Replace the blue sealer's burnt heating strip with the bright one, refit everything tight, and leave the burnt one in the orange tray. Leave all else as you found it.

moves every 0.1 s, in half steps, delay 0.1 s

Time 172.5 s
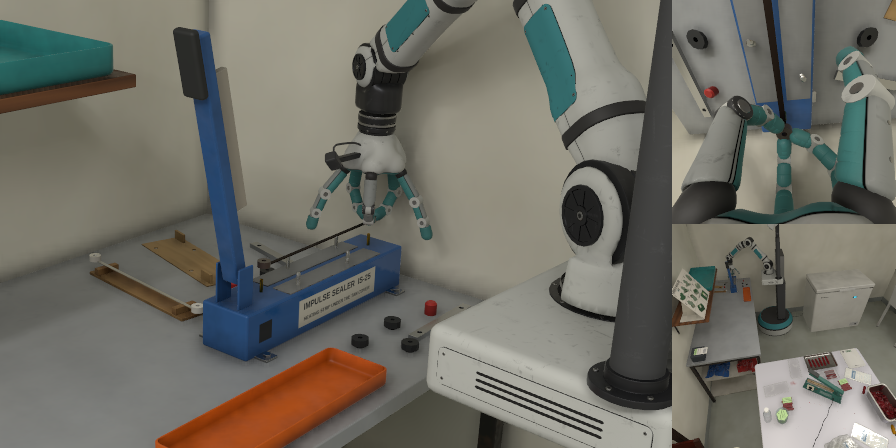C520 R520651670499600499511501599013t500487632i589471645m509512632r491513632l409470644e559532594

hold
R501464499
R500432494
R497426468
R492446437
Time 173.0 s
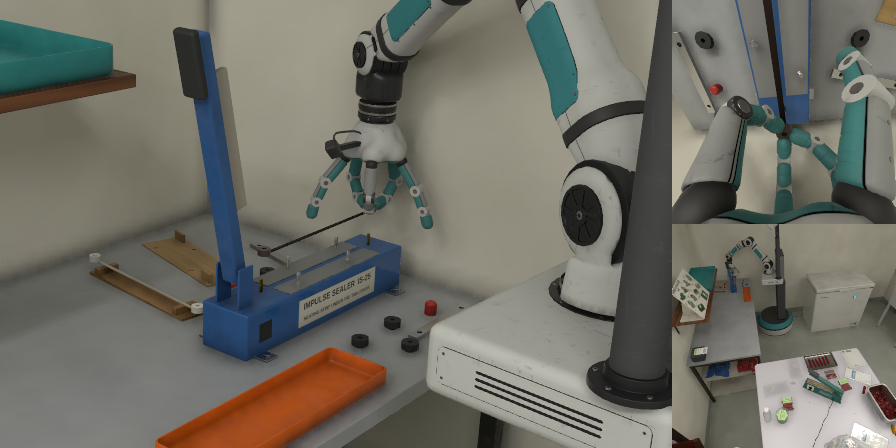C520 R520644670499600499511501599013t500487632i589471645m509512632r491513632l409470644e560530591

R487470406501502501500
R484488385
R482498375501502501500
R482498375501504501500
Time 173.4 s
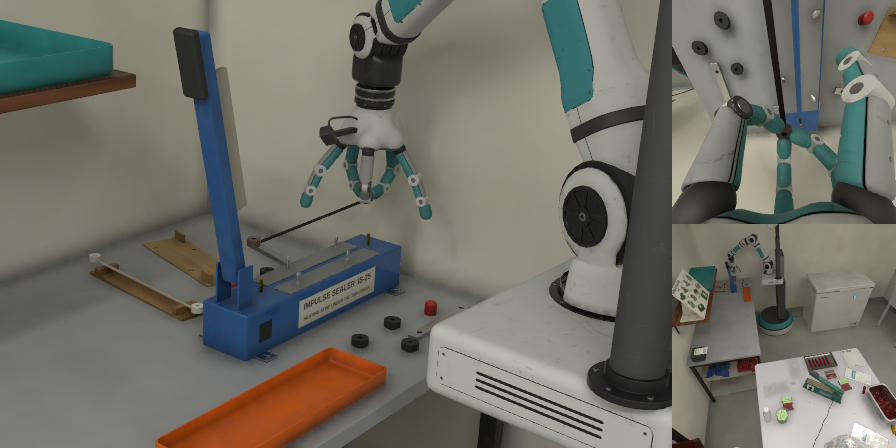C520 R517636651498600500512500599013t500487632i589471645m509512632r491513632l409470644e563520577

R484498376
R485498378500502500500
R484500376500502500500
R484502376500502503500
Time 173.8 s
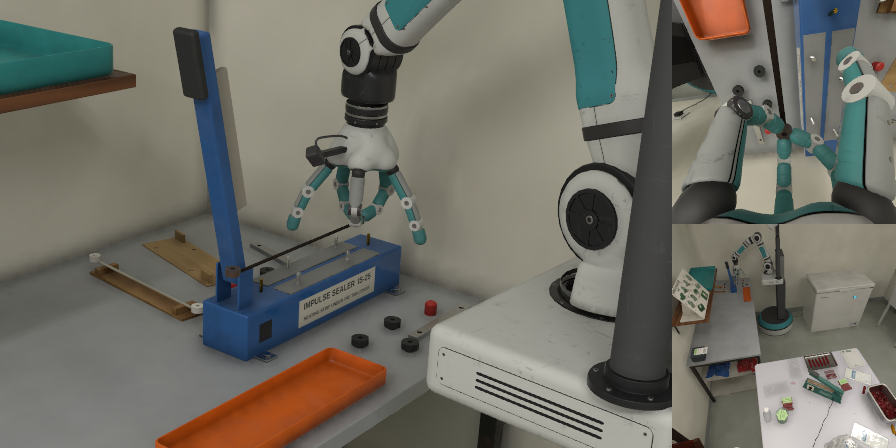C520 R513636625498600502514498599013t500487632i589471645m509512632r491513632l409470644e568514561

R485508378500502503500
R484514379
R483530383500502500500
R486548392500504500500
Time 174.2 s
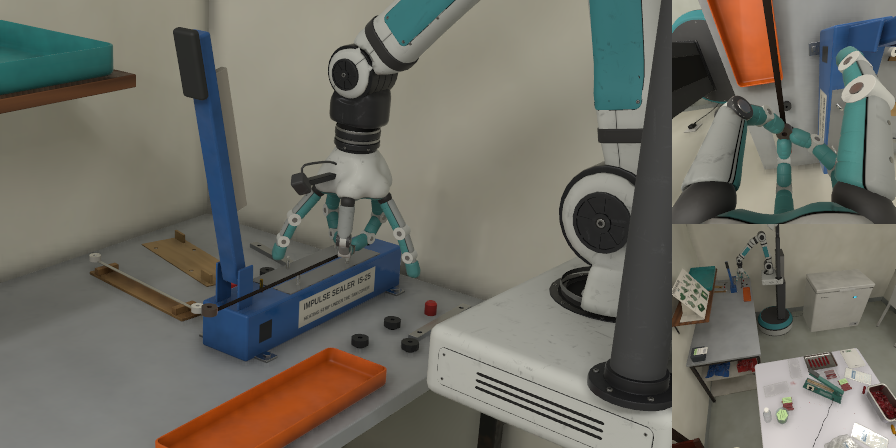C520 R509638598498600504516497599013t500487632i589471645m509512632r491513632l409470644e574511549

R491576420
R494598449500502503500
R497600476m485484481l501500500
R501584493
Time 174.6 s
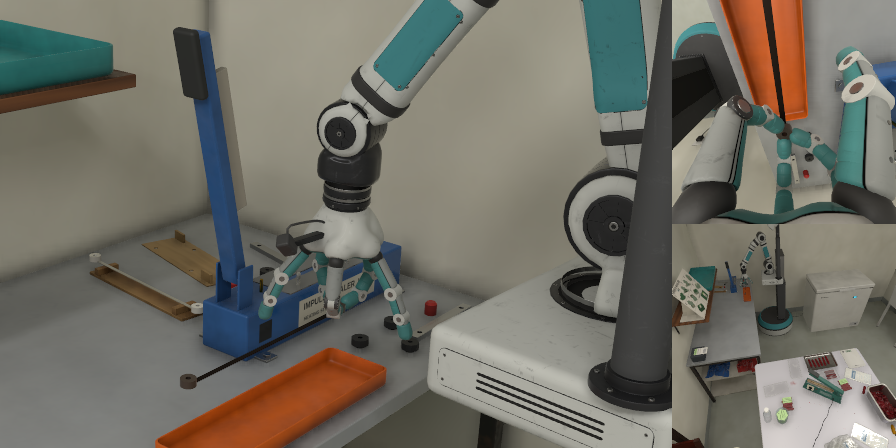C520 R507654580498600505518495598013t500487632i589471645m509512632r491513632l409470644e567512550

R501548501
R501516501l501500500
hold
hold
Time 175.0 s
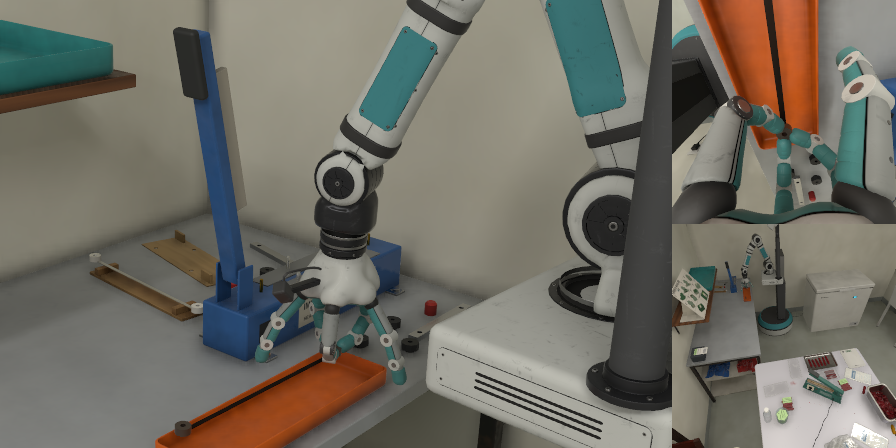C520 R507665579497600505518496598013t500487632i589471645m509512632r491513632l410471645e556516554

R503518503
R503536503
R501538501
R501528501t500516485m488487486r510487487
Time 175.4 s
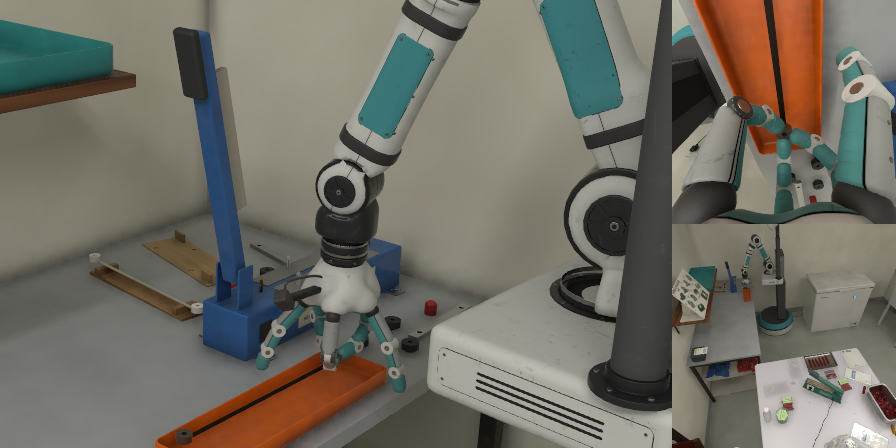C520 R507669580497600505518496598013t500487632i589471645m509512632r491513632l411471645e553517556

R503514500t500506496m496495496r504495496
Rt500501500m500499500r500499500
R503498500t500501500
Rt500500499m499500500r500500499
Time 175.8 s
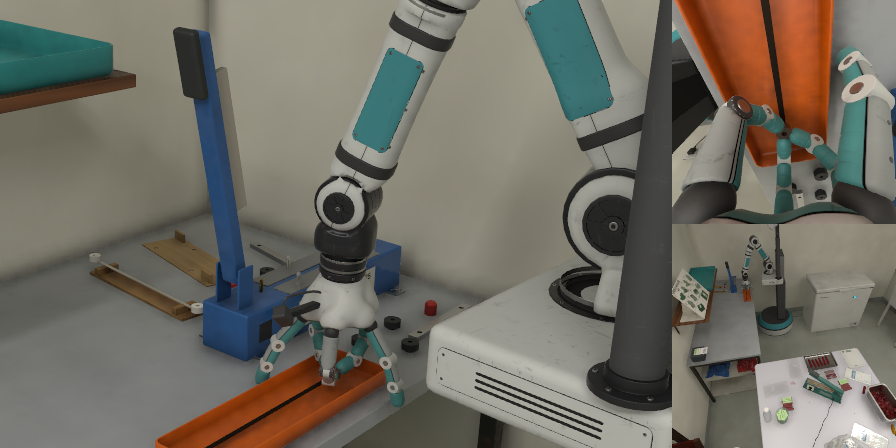C520 R507673580497600505518496598013t500486632i589471645m509512633r491513632l411471645e549519558

Rt500500499m499500499r500500499
Rt500498499i502499499m501502499r499502499l498500499
Rt500493499i504499498m503505499r497505500l496499498
Rt500492499i512496494m504506499r496506500l487496493
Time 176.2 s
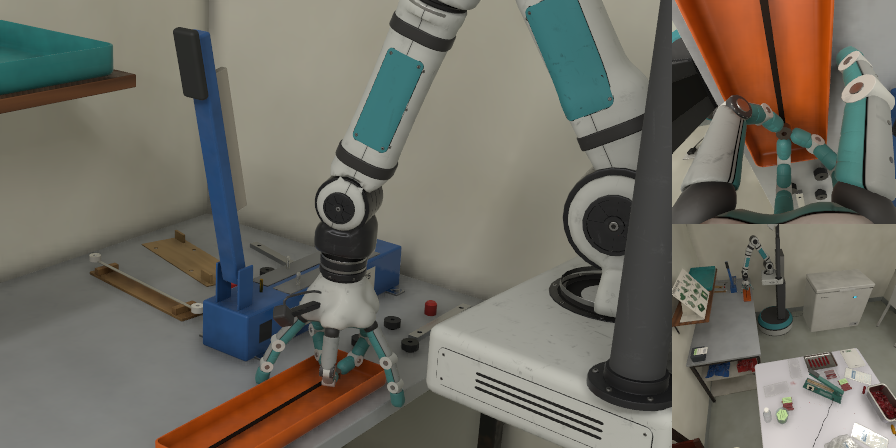C520 R507673580497600505518496598016t500485632i589471645m510513633r490514632l410471645e549519558

Rt500494500i513496492m503504500r497504500l484495490
Rt500498501i515495490r499501500l485495490
Ri512496491l489496491
Ri510497492l493497494
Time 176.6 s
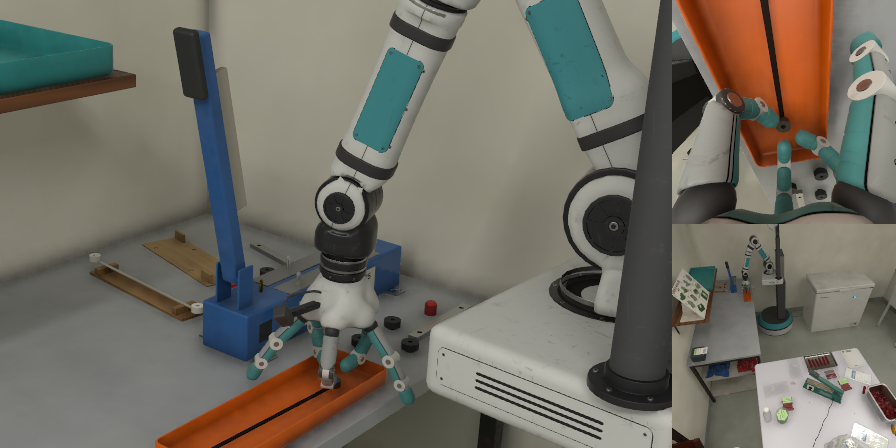C520 R507673580497600505518496598029t500477632i602467637m513518632r487519632l395466636e549519558

Rt500501500i506498495l495498496
hold
R501496501
R501488501
